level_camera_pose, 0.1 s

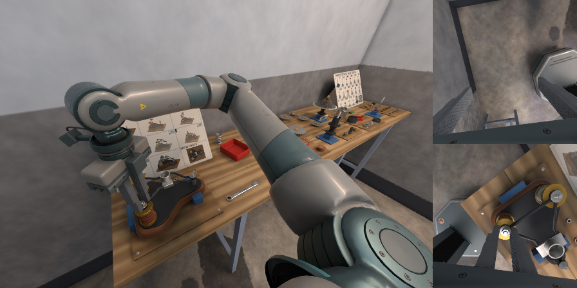R -196 354 246, 0 100 0, 24 0 97, 21. L -587 303 -130, 1 100 0, 87 -1 49, 128. Base. Head -38 35. Camera 488, 0 57 82, 100 0 0
R451588311500600500524500597021 L353576217501600500587499549128 B500500500 E500500

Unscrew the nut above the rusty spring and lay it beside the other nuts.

R451588312501600500578500562021
